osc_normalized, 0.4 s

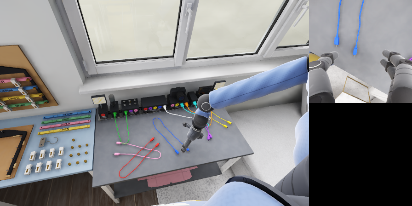R 496 -345 65, 0 -1 -100, 49 -87 1, 125, tips 0 -75 177, 15 72 178, -15 72 178. Base. Head -16 49. Camera 131 37 961, 63 -21 -75, -28 -96 3

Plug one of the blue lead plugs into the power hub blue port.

[-0.030, 0.078, -0.016, 0.012, 0.009, 0.035, -0.26, 0.000, 0.060, -0.001, 0.000, -0.096, -0.002, 0.000, -0.094, -0.002, 0.000, 0.000, 0.000, 0.000, 0.000]
